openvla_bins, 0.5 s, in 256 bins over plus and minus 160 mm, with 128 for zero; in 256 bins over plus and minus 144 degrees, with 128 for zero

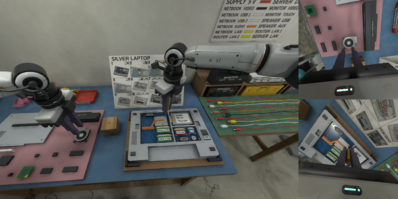R 84 42 529, -1 71 71, 77 -45 46, 17. L -307 125 468, 0 70 71, -5 -71 70, 26. Base. Head 0 45. Camera 1332, 0 -71 -71

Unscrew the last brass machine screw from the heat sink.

129 118 116 128 136 136 0 128 128 128 128 128 128 51 128 128 128 128 128
